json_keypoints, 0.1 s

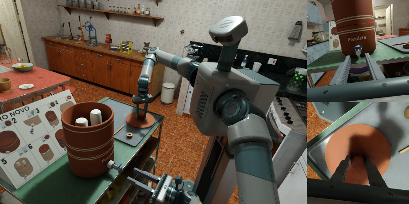R 375 -318 888, 0 -1 -100, 96 28 0, 46. L 437 184 901, 85 -52 1, -52 -85 0, 44. Base. Camera 473 695 1543, -15 -87 -46, -99 12 10
{"right": {"points": [375.0, -316.9, 1007.9, 343.6, -326.8, 887.9, 407.0, -308.3, 887.9]}, "left": {"points": [334.4, 246.4, 900.1, 420.0, 156.4, 900.7, 453.6, 211.3, 900.9]}, "base": [0.0, 0.0, 0.000]}

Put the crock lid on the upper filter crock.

{"right": {"points": [374.7, -317.1, 1008.1, 365.5, -320.5, 888.1, 384.7, -314.9, 888.1]}, "left": {"points": [334.5, 246.3, 900.1, 420.0, 156.2, 900.8, 453.6, 211.1, 901.0]}, "base": [-0.1, 0.0, 0.000]}
